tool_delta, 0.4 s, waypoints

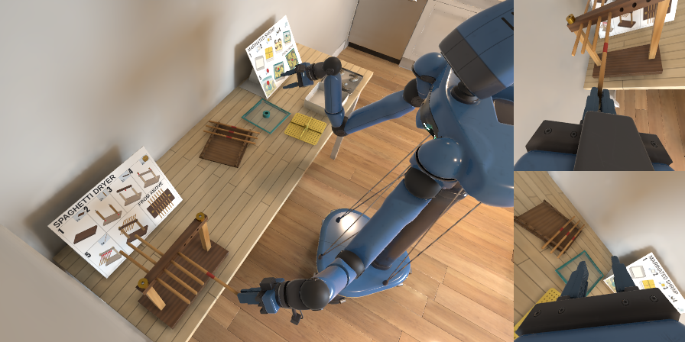R 160 915 1171, -77 57 29, -23 -66 71, 44. L -2 966 258, -80 58 12, 47 50 73, 9. Base. Camera 1234, 3 81 59, 100 -4 0

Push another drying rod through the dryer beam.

R500500500 L553500561500500500491 B500500500
